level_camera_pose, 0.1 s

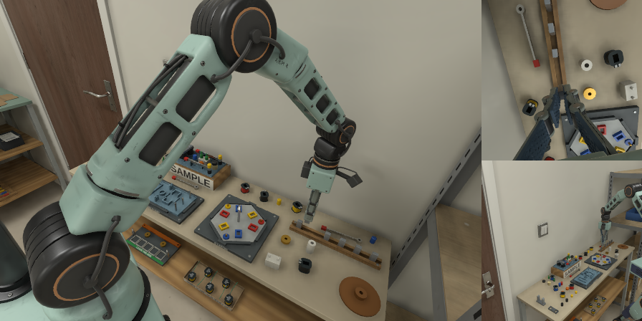R 237 536 527, 0 100 0, -38 0 -93, 9. Base. Camera 1467, 3 56 83, 100 -6 0
R559634382500600500462500407009 B500500500

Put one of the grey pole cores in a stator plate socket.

R545631386500600499492499400000
